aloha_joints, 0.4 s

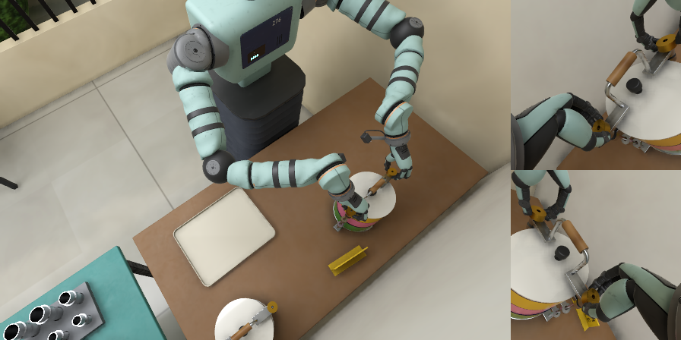R joints 60 34 -43 83 67 -85 56, 606 -103 205, -1 0 -100, 95 30 -1, 19, tips 12 24 104, 18 56 105, 3 56 104. L joints 74 38 -66 86 69 -82 86, 595 80 207, 0 0 -100, -100 8 0, 18, tips 15 -24 104, 18 -55 105, 3 -55 106. Torso joints 290. Base. Camera 661 -436 1020, -37 22 -90, 61 79 -6
[1.291, 0.667, -1.160, 1.505, 1.202, -1.437, 1.510, 0.23, 0.015, -0.024, 0.104, 0.018, -0.055, 0.105, 0.003, -0.055, 0.106, 1.055, 0.586, -0.753, 1.448, 1.171, -1.479, 0.986, 0.24, 0.012, 0.024, 0.104, 0.018, 0.056, 0.105, 0.003, 0.056, 0.104, 0.290, 0.000, 0.000, 0.000]

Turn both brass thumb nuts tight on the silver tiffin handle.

[1.241, 0.724, -1.073, 1.378, 1.563, -1.077, 0.394, 0.04, 0.013, -0.038, 0.100, 0.018, -0.048, 0.103, 0.004, -0.048, 0.103, 1.100, 0.417, -0.762, 1.379, 1.031, -1.986, 1.867, 0.05, 0.015, 0.037, 0.100, 0.018, 0.045, 0.102, 0.003, 0.051, 0.103, 0.290, 0.000, 0.000, 0.000]
